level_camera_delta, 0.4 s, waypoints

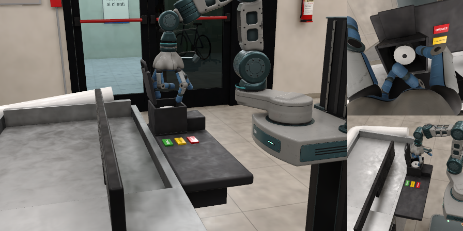R -26 291 1257, -3 100 -3, -66 -4 -75, 85, tips 0 -125 136, 49 0 158, 0 -21 116, -48 0 158. Camera 463, -1 28 96, 100 2 0

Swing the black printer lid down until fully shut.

R500480500499496502501t500499499i498500499m500500501r502500499
